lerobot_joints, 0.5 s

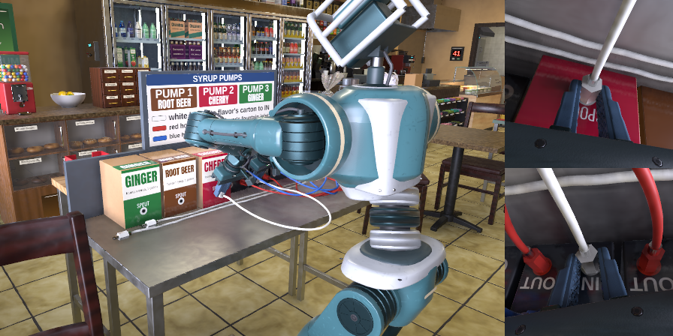R joints 90 27 -121 69 -116 47 -123, 661 -238 842, 53 -15 -84, -1 98 -19, 21. L joints 87 7 -111 73 -120 59 -98, 600 1 854, 52 0 -85, -2 100 -1, 19. Torso joints 392. Base. Camera -461 844 1326, 70 -66 -27, -68 -73 2
{"right_j1.pos": 90.1, "right_j2.pos": 27.4, "right_j3.pos": -121.0, "right_j4.pos": 69.2, "right_j5.pos": -115.6, "right_j6.pos": 47.4, "right_j7.pos": -122.5, "right_grip.pos": 19, "left_j1.pos": 86.6, "left_j2.pos": 7.1, "left_j3.pos": -111.2, "left_j4.pos": 72.9, "left_j5.pos": -120.4, "left_j6.pos": 59.0, "left_j7.pos": -97.8, "left_grip.pos": 17, "t1.pos": 391.6, "forward.pos": 0.0, "left.pos": 0.0, "turn_left.pos": 0.0}

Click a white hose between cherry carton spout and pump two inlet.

{"right_j1.pos": 90.2, "right_j2.pos": 27.9, "right_j3.pos": -121.2, "right_j4.pos": 70.4, "right_j5.pos": -116.7, "right_j6.pos": 47.2, "right_j7.pos": -121.3, "right_grip.pos": 30, "left_j1.pos": 86.5, "left_j2.pos": 7.3, "left_j3.pos": -111.2, "left_j4.pos": 73.5, "left_j5.pos": -120.9, "left_j6.pos": 58.8, "left_j7.pos": -97.0, "left_grip.pos": 34, "t1.pos": 391.7, "forward.pos": -0.1, "left.pos": 0.0, "turn_left.pos": 0.0}
